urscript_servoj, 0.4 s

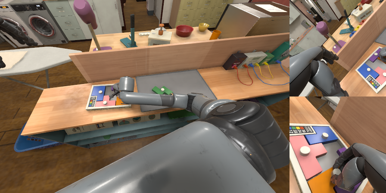R joints 28 35 -54 112 15 -71 60, 534 -25 45, -2 11 -99, 98 18 0, 15, tips 17 30 123, 25 60 124, 6 62 124, -14 43 56. L joints 53 65 -11 115 82 -96 20, 552 222 423, 1 0 -100, -86 51 -1, 96, tips 17 13 122, 29 -106 123, 6 -107 125, -18 -107 121. Torso joints 678. Camera 115 -30 601, 50 -23 -83, -42 -91 0
servoj([0.4801, 0.6053, -0.9362, 1.9568, 0.2625, -1.2315, 1.0419]) # right
rq_move(216) # right
set_thumb([0.017, 0.030, 0.123]) # right
set_index([0.025, 0.060, 0.124]) # right
set_middle([0.006, 0.062, 0.124]) # right
set_ring([-0.014, 0.043, 0.056]) # right
servoj([0.9271, 1.1303, -0.1839, 2.0052, 1.4367, -1.6787, 0.3534]) # left
rq_move(0) # left
set_thumb([0.017, 0.013, 0.122]) # left
set_index([0.029, -0.106, 0.123]) # left
set_middle([0.006, -0.107, 0.125]) # left
set_ring([-0.018, -0.107, 0.121]) # left
set_torso([0.678])

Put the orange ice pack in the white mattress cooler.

servoj([0.4810, 0.6054, -0.9351, 1.9569, 0.2660, -1.2332, 1.0412]) # right
rq_move(202) # right
set_thumb([0.017, 0.027, 0.123]) # right
set_index([0.025, 0.063, 0.125]) # right
set_middle([0.006, 0.064, 0.125]) # right
set_ring([-0.013, 0.043, 0.057]) # right
